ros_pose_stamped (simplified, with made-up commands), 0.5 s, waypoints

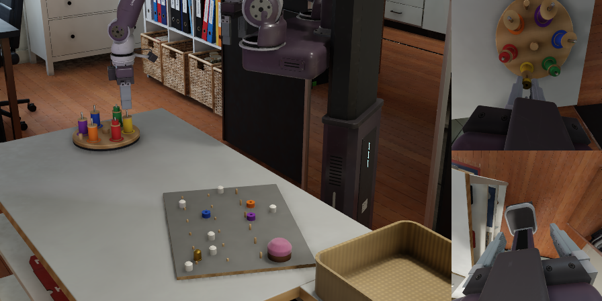R 328 -123 217, 0 0 -100, 0 -100 0, 94. L 432 345 109, 0 0 -100, 67 -74 0, 19. Base. Camera -808 1870 789, 47 -79 -39, -86 -50 -1
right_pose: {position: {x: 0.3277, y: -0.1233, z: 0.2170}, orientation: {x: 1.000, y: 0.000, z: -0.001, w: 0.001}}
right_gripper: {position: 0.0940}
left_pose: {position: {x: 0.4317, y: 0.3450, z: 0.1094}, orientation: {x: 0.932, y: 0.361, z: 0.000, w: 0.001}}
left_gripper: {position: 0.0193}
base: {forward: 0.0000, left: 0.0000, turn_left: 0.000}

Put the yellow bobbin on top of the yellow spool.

right_pose: {position: {x: 0.3271, y: -0.1229, z: 0.2172}, orientation: {x: 1.000, y: 0.000, z: 0.000, w: 0.000}}
left_pose: {position: {x: 0.4318, y: 0.3456, z: 0.1008}, orientation: {x: 0.932, y: 0.361, z: 0.000, w: 0.001}}
left_gripper: {position: 0.0000}
base: {forward: 0.0000, left: 0.0003, turn_left: -0.001}
